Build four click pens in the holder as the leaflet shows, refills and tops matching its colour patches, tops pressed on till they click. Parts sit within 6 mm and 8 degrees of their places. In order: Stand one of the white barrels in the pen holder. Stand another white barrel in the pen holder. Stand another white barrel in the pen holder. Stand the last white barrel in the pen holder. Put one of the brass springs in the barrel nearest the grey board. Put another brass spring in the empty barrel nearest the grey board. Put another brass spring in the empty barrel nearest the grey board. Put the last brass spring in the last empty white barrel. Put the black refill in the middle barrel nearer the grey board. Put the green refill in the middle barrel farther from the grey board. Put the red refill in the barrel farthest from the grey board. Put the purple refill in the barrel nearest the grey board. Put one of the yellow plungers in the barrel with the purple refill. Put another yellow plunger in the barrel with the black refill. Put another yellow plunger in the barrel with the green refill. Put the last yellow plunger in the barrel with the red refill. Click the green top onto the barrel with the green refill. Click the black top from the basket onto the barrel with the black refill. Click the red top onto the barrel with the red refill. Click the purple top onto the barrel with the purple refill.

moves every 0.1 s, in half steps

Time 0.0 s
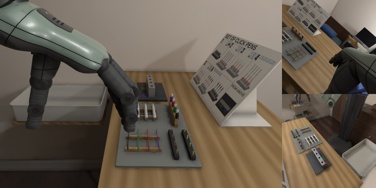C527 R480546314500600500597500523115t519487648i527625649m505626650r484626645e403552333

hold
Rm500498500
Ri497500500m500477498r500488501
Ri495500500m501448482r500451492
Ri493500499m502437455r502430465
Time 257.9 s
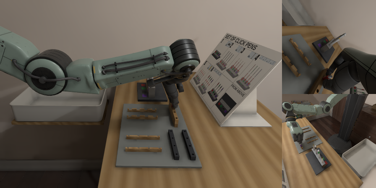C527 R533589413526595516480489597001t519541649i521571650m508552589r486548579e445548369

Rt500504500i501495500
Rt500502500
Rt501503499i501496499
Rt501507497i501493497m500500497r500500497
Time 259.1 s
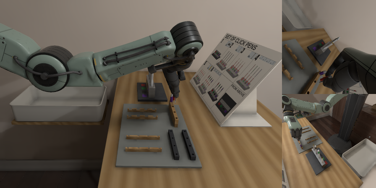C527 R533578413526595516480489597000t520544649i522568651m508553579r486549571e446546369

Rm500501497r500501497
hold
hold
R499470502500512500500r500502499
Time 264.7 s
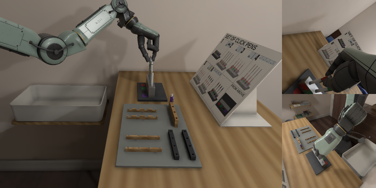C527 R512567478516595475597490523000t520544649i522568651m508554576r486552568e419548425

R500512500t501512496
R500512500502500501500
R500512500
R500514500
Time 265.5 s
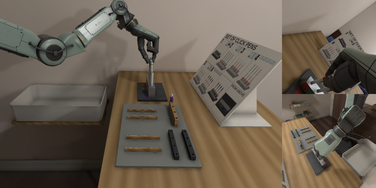C527 R512569479516596476597490523000t519545648i522568650m508554576r486552568e419548425

R500498500
R500496500
hold
hold
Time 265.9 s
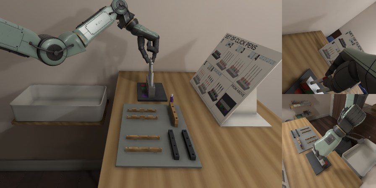C527 R512568479515596475597490523000t519544649i522568650m508554576r486552568e419548425

hold
hold
R500502500
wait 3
Rt501506498i501494498
Rt500501500i500499500
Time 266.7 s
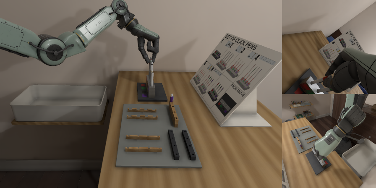C527 R512569479515596475597490523000t519544649i522569651m508554576r486552568e419548425

Rt500499500i500501500
hold
R500502500t500499500i500501500
hold
Rt500495500i499505500m500500501r500500501
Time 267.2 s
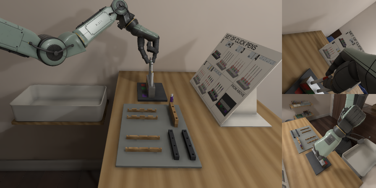C527 R512569479515596475597490523001t519542649i521570651m508554576r486552568e419548425

Rt500494499i499506499m500500502r500498505
Rt501496500m500499509r500499506
Ri500502500m500499506r500499506
R500488500m499499509r500499506
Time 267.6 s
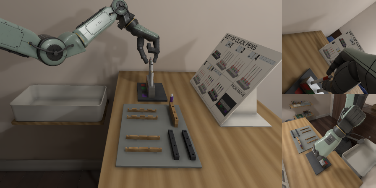C527 R512569479515596475597490523008t519537649i521576650m509553583r486551575e419548425

R500468500i500499500m499500506r500498505
R496452491500496500500m500499504r500498504
R492450477500486500500m500500502
R489454464500476500500
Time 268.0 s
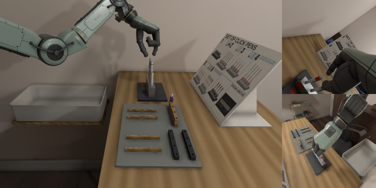C527 R511559476518596477595490530007t519537649i521575650m508552589r487548579e420548424

R488464451499470502500m500501501
R490472445499466502500
R492480446499464502500
R497488448499464502500
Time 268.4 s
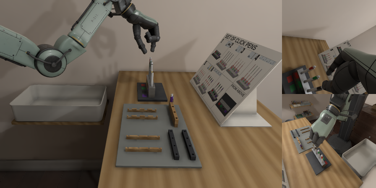C527 R509553465523596482584490554008t519537649i521575650m508553589r487548579e422555415

R503496449500464500500
R510506449499464502500
R515512450499464502500
R519516451501462502500
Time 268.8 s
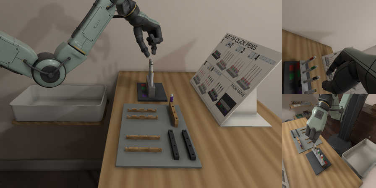C527 R511554454527596489566490575008t520537649i521575650m508553589r487548579e425560404

R521520454502464501500
R525524453500464500500
R527526453500464500500
R529528454502464501500
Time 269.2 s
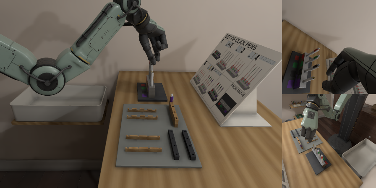C527 R517559445530595497542490590008t520537649i521575650m508553589r487548579e429561393

R531532454501464502500
R531532454501464502500
R531532454500464500500
R530532456500464500500
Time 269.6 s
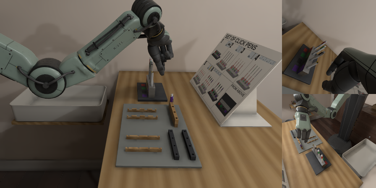C527 R524567435529596505516490598008t519537649i521575650m508553589r487548579e435559384

R532532457502464501500
R533534455502466501500
R533536455500466500500
R527536462501468498500
